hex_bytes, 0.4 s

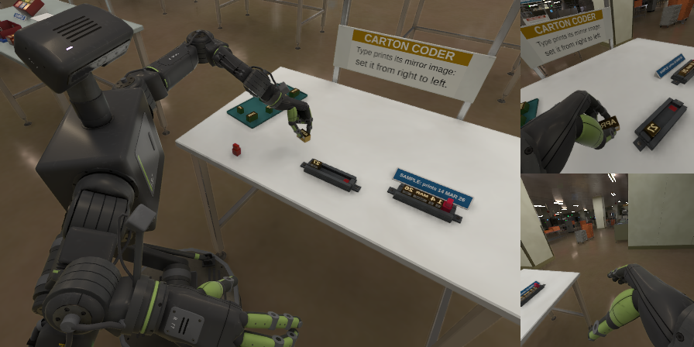R -14 441 185, 58 68 45, 74 -20 -64, 96, tips 15 -12 123, 21 106 124, 4 106 125, -13 107 122, -28 104 102. L 121 621 812, 26 89 -37, -82 0 -58, 7, tips 15 -34 124, 15 -65 125, 7 -46 62, -10 -42 56, -22 -42 51. Base. Camera 705, -2 70 71, 100 3 0

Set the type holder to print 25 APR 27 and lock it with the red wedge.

7F1816809800800800000800800800800800800800800800800800800800800800C1E89DA879807FD500FFF800800800800800800800800800800800800800800800800800800
